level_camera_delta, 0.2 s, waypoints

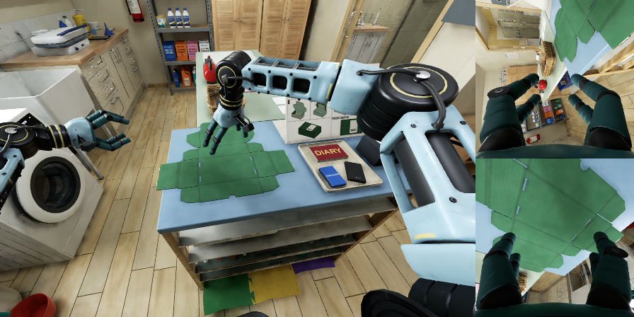R -35 352 455, -13 98 16, -77 0 -64, 112, tips 19 -66 131, 19 66 131, -19 66 131, -19 -66 131. L -368 329 474, 61 34 71, -22 94 -26, 46, tips 19 31 131, 19 -31 131, -19 -31 131, -19 31 131. Base. Camera 1379, 0 70 72, 100 0 0

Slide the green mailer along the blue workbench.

R500517500500500500500t500500500m500500500r500500500 L500517500500500500501t500499500i500500500m500500500r500500500 B500500500
